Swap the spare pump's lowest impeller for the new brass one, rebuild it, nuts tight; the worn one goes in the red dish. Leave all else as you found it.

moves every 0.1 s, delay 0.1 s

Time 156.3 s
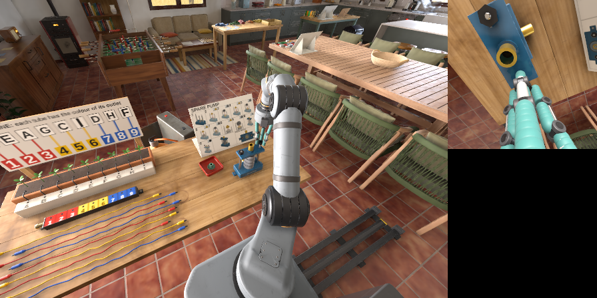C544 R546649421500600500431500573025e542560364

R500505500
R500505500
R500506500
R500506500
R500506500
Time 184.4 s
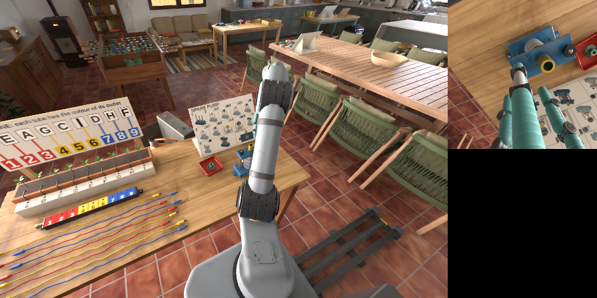C544 R545635419500600501429501430057e532555361

R496474474
R496484477
R497493483e500492486
R498499489e502495492
hold
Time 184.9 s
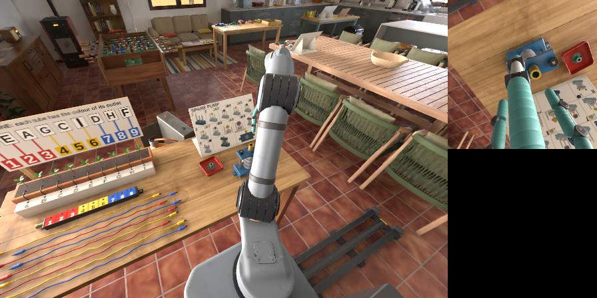C544 R544622408500600501429501430078e530547350

R499501498
hold
hold
hold
hold
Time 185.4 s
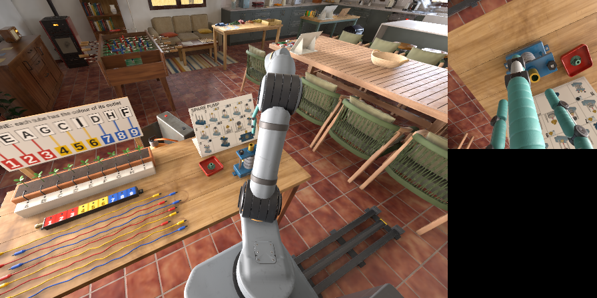C544 R543622406500600500429500430078e530547349

hold
hold
hold
hold
hold
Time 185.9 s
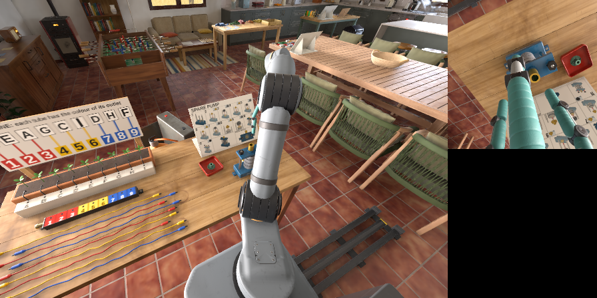C544 R543622406500600500429500430078e530547349

hold
hold
hold
hold
hold
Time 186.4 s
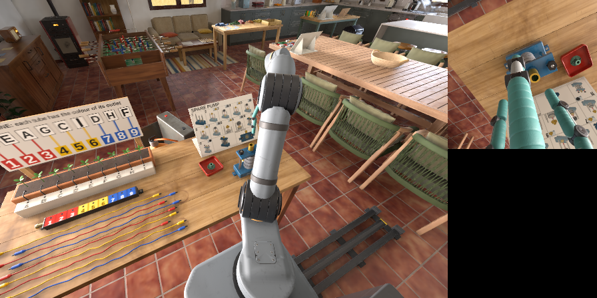C544 R543622406500600500429500430078e530547349

done
